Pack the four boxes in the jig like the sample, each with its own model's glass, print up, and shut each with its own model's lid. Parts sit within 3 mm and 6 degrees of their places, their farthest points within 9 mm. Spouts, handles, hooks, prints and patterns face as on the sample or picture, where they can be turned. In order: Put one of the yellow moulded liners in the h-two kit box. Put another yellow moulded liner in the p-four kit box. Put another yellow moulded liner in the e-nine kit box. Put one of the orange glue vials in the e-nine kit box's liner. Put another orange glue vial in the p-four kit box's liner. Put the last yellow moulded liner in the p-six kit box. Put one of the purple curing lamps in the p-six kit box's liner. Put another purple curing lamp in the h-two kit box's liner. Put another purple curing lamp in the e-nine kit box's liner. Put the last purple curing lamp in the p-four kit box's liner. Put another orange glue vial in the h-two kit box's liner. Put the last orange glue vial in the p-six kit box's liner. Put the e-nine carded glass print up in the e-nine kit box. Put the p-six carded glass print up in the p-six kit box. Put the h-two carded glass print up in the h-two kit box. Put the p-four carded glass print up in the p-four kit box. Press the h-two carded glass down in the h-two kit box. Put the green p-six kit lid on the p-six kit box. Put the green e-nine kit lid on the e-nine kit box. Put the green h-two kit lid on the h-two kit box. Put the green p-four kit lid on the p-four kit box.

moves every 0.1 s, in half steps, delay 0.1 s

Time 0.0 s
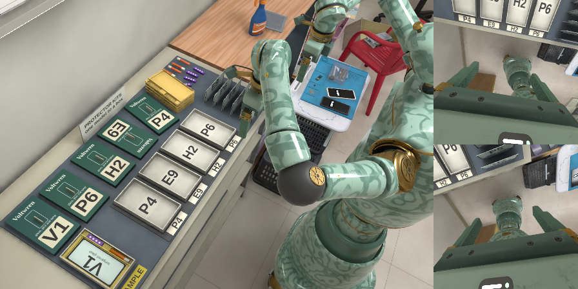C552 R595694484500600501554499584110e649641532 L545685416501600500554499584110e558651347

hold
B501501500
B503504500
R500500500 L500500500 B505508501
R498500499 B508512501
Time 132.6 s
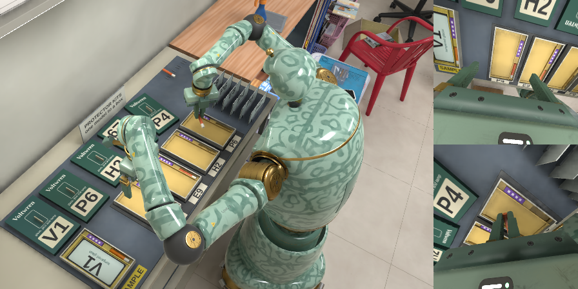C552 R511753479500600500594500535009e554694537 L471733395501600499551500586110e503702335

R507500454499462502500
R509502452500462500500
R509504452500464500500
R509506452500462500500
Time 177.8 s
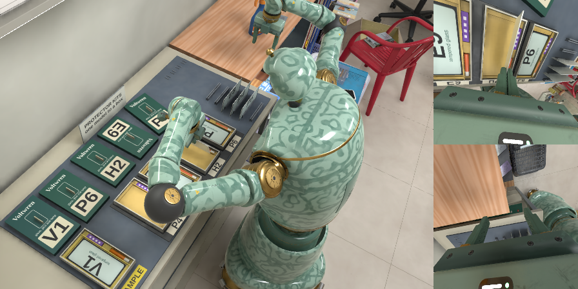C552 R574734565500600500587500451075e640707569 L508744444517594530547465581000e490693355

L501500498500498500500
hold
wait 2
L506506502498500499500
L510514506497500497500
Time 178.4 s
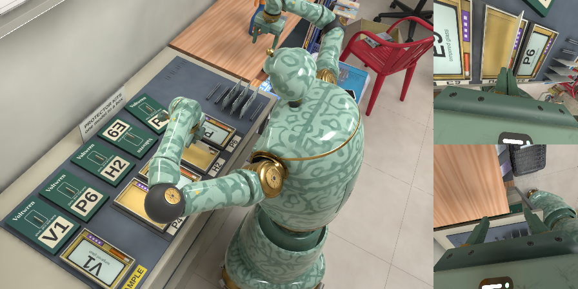C552 R574734565500600500587500451075e640707569 L508744444517594530546466582000e490693355

L512516507497500497500
L513514506498500496500
L509512505e498494509
L506512505
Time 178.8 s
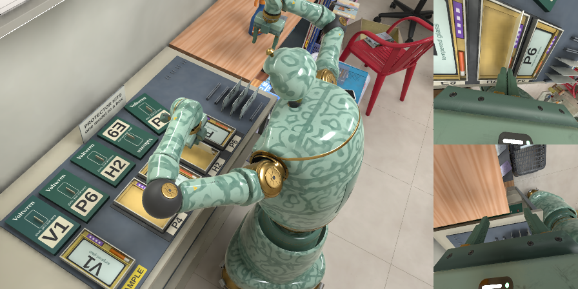C552 R574734565500600500587500451075e640707569 L510747445520594528545466583000e489693358

L500508506
L498504506
L499502502502500504500
L503504500503500505500
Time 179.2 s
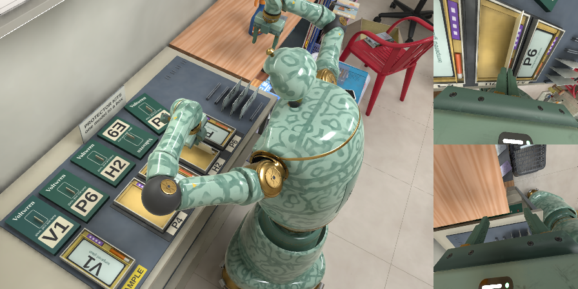C552 R574734565500600500587500451075e640707569 L510749447519594528545466582000e488692360

L505504497
L504502498500498503500
L503502500
hold
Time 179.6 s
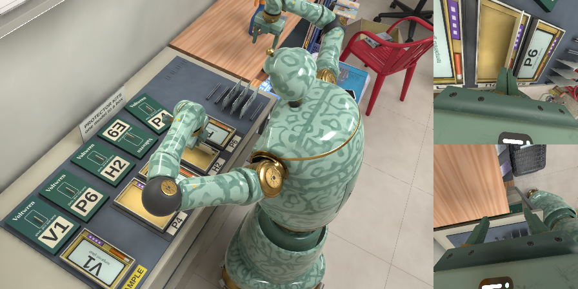C552 R574734565500600500587500451075e640707569 L511750446516594529546466582000e488692359

hold
hold
hold
hold
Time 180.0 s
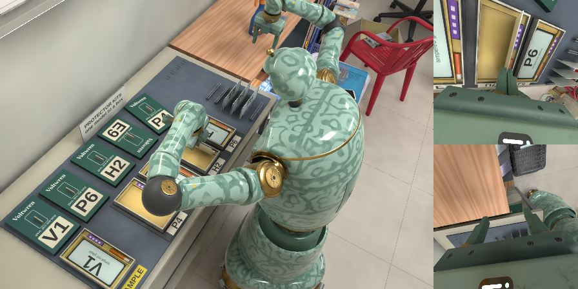C552 R574734565500600500587500451075e640707569 L511750446516594529546466582000e488692359

L501498498500500500530
hold
hold
hold
L500500497504500498500
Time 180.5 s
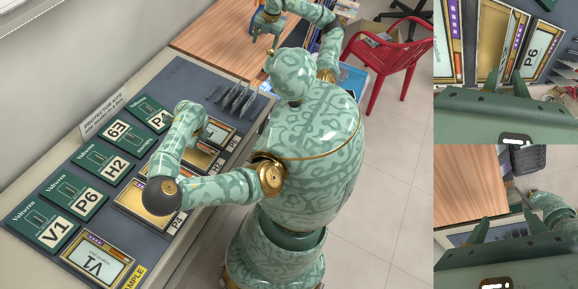C552 R574734565500600500587500451075e640707569 L511750446517594529545466582031e488692359

L495502490516500493500
L493506484524500487500
L491508479530500483500
L491510479530500483500
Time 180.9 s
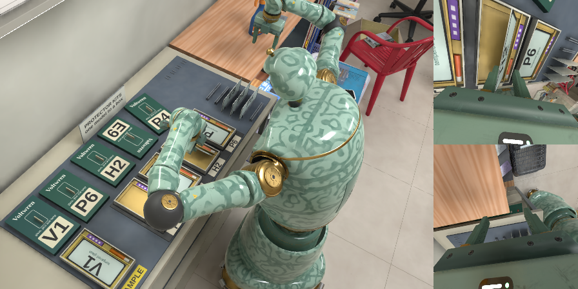C552 R574734565500600500587500451075e640707569 L510751444522590539543456578031e490699351

L491516479530500483500
L490520478526500485500
L490520481514500493500
L493518484
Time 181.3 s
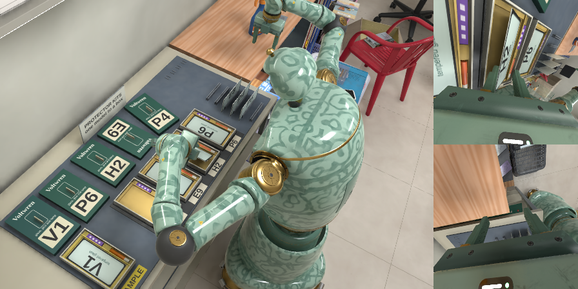C552 R574734565500600500587500451075e640707569 L508754440532575557536434566031e499713336

L493512486
L492502485496500502500
L492488488485498511500
L494476495478498520500
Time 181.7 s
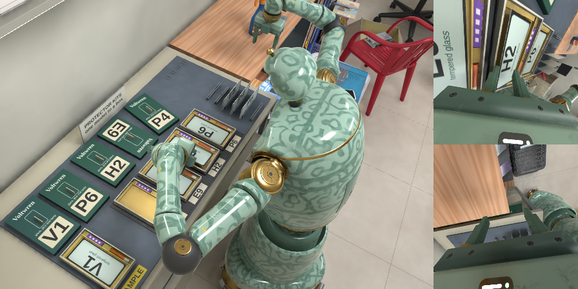C552 R574734565500600500587500451075e640707569 L506756437532575558536434565031e502715334

L502472504478502523500
L511474515483508520495
L522478529490520515500
L531482541494530513500
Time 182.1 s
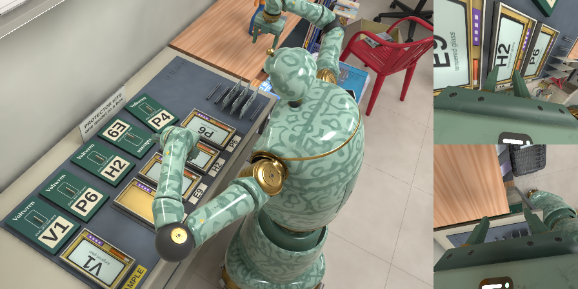C552 R574734565500600500587500451075e640707569 L506751437521587545547450573027e496708340

L534484550497534513500e462450576
L537482552498536512500e467450579
L540480552498536512500e473452582
L538482551500536513500e479460584
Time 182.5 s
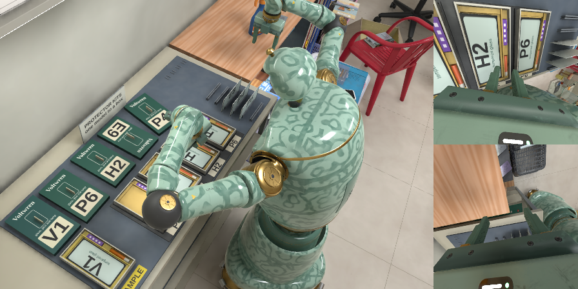C552 R574734565500600500587500451075e640707569 L513748448522590537568459561026e488697356

L537482552500536513500
L537480552498536512500
L537482552497536513500
L537482552497536513500
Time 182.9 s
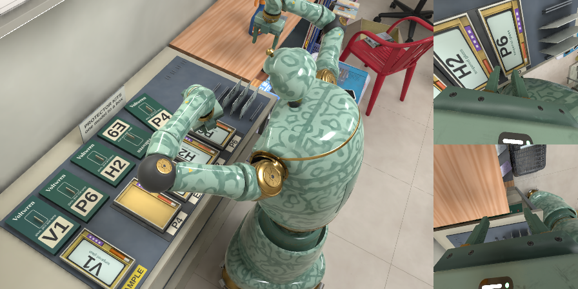C552 R574734565500600500587500451075e640707569 L522744459522593529586467540026e484689376

L537480552500536513500
L537480552500534513500
L537482552497534513500
L536482551497536513500
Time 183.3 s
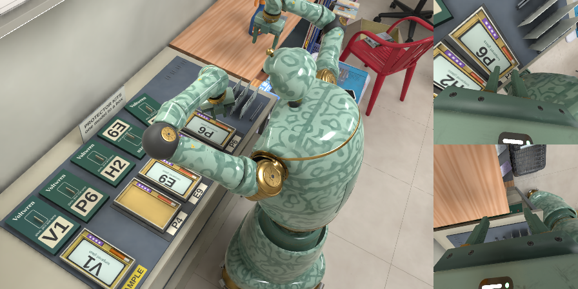C552 R574734565500600500587500451075e640707569 L530740471520596521596477515026e485683395

L529486546498536512500
L526488540498534512500
L526492538501530511500
L531494541502528510500
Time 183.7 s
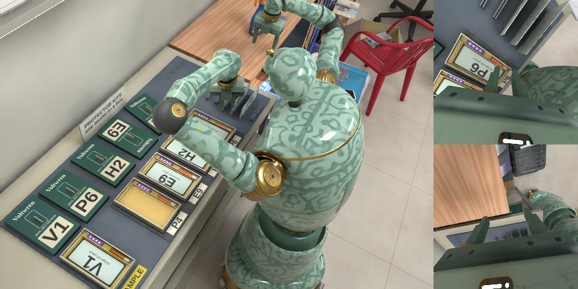C552 R574734565500600500587500451075e640707569 L536737481515598514598486489026e490680412

L536498554505530510500
L538504561505532510500
L536508557505532510500
L531510544506528508500
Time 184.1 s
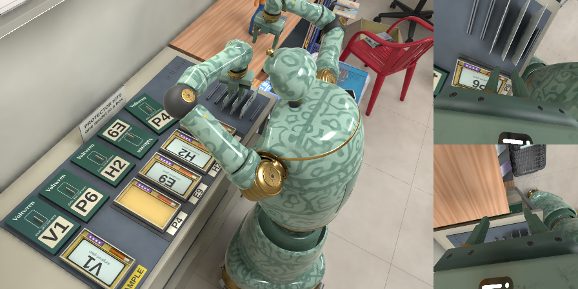C552 R574734565500600500587500451075e640707569 L544737493511599513594494466026e496680426

L520508530506520505500
L511504517505512504500
L506502508
hold
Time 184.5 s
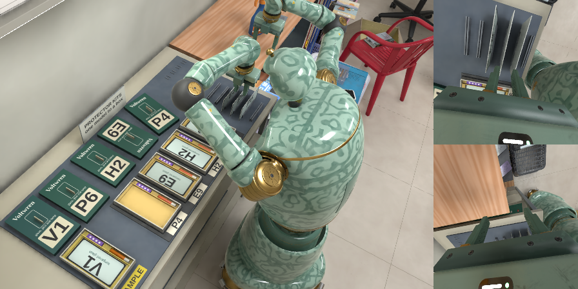C552 R574734565500600500587500451075e640707569 L549738500509599514587500451026e500683434

hold
hold
hold
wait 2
L498518509502500501490
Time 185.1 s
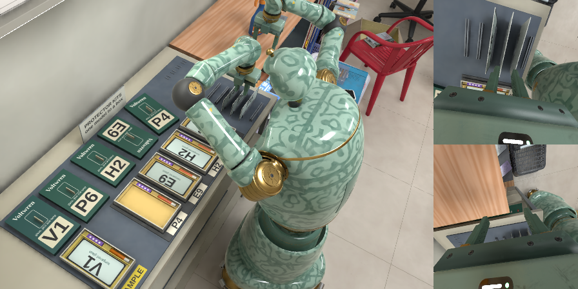C552 R574734565500600500587500451075e640707569 L549739500508599515587500451026e500683435

L497536516
L497538519500500503500
L497534516502500504500
L499530507
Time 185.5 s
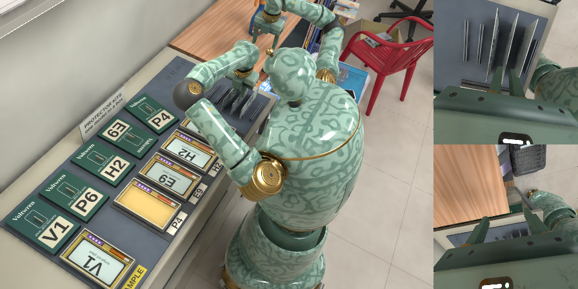C552 R574734565500600500587500451075e640707569 L548745504507599516587502451016e500687437

L500528500
L500524500
L501520498
L501510498
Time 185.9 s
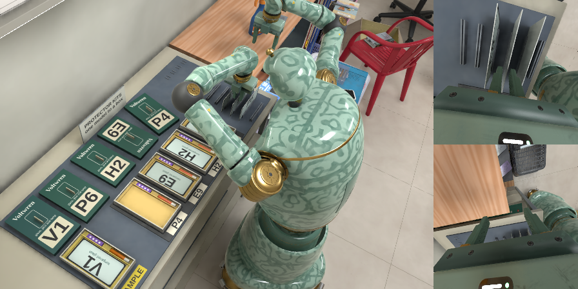C552 R574734565500600500587500451075e640707569 L548752505506598516587502451016e500690439

L501502498
hold
L501500498500500500485
hold
hold
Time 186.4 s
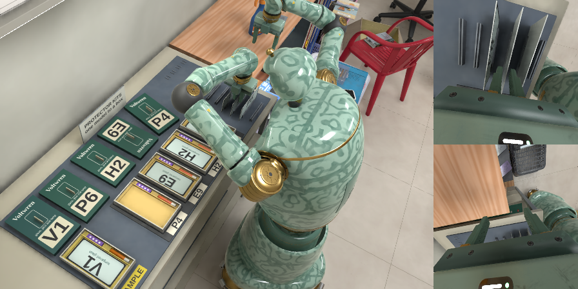C552 R574734565500600500587500451075e640707569 L548753504506598516587503451014e499691439

L500498500
L500486500
L500464500
L500438500
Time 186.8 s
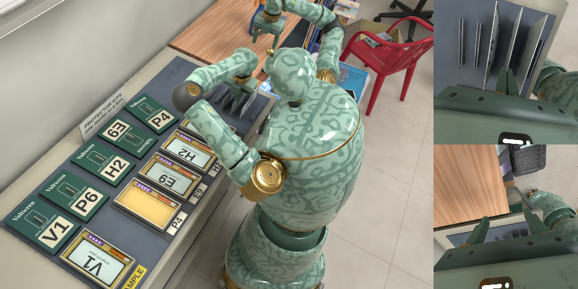C552 R574734565500600500587500451075e640707569 L548752504506598516587502451000e499690439

L501416498
L498410493500498500500
L493420484500496500500
L480442465500488497500
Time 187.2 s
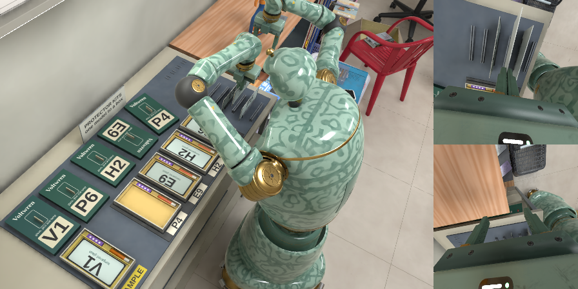C552 R574734565500600500587500451075e640707569 L548735504506598516587502451000e502681436

L465472439498476493500
L455490420498468490500
L450498411496466492500
L450502408496466492500
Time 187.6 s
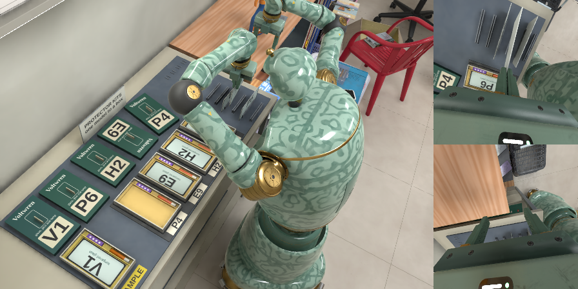C552 R574734565500600500587500451075e640707569 L541727492508598517594498466000e497676422

L450502408496466492500
L448504412498468493500
L453506419498470493500
L456510421498470493500
